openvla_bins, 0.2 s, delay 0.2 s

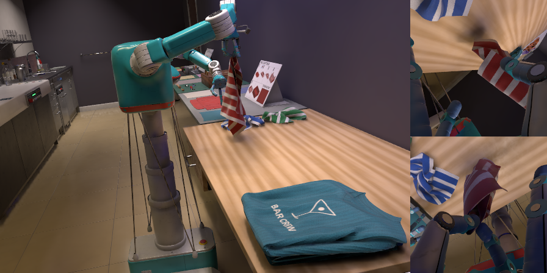R 124 -380 1731, 10 95 30, -93 19 -31, 0, tips 0 -8 120, 81 0 120, 0 4 118, -75 0 122. L 99 -236 2021, 20 76 -61, 98 -14 14, 69, tips 0 41 123, 93 0 111, 0 -41 123, -96 0 109. Base. Camera 1357, -11 -95 -29

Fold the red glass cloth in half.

128 128 128 128 128 128 0 128 128 128 128 128 128 128 128 128 128 128 128 128 128 128 128 128 128 141 128 128 128 128 128 128 128 128 128 128 128 128 128 128 128
